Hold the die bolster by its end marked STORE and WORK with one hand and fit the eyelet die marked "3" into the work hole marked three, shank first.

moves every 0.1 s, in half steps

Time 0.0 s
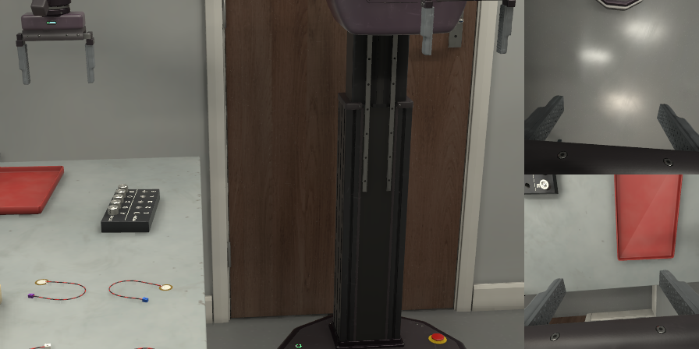C519 R403585632500600500400500491110e449492688 L580560570500600500600500509110e630487627

R503498503 L503498503
R509500495 L493502507498510504500e499498501
R520504481497500500500 L478510512500524511500e507490507
R538512462492502500500 L460520521496546523500e525496504
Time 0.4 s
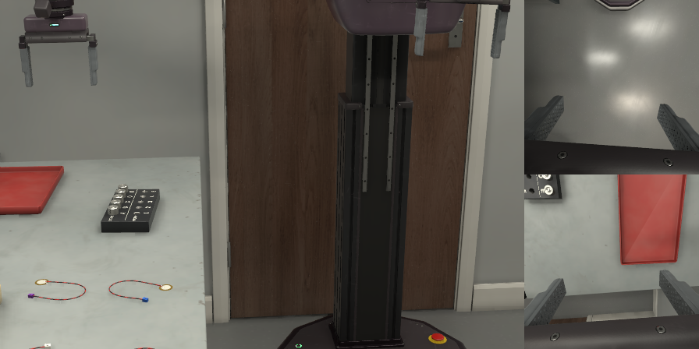C519 R406586629500600498400500491110e449492688 L577562572494600500600506495110e632486627

R554520441489504500500 L435528530493570534500e545514496
R568530429489504500500 L420534537487586542500e551532488
R569538422487504501500 L412534538480590546500e549540487
R568546420487504501500 L408536539470590547500e543546487
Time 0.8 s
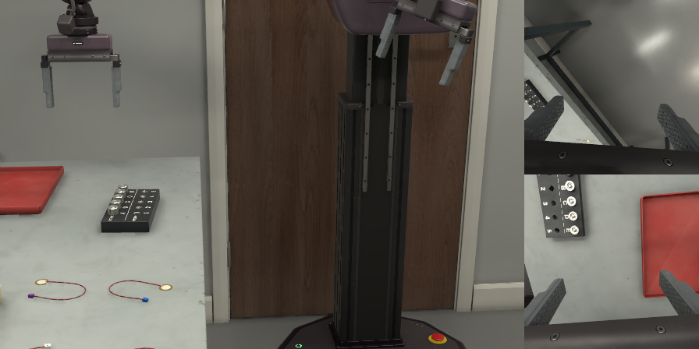C519 R420594612500599489400499494110e446498687 L559570579464593502571529436110e642491626

R566552424486504500500 L407534541463588548500e533550486
R566558427486502500500 L411530539457582548500e525550485
R565564429487502498500 L418528538453574547500
R562566431489504500500 L435522530459558538500
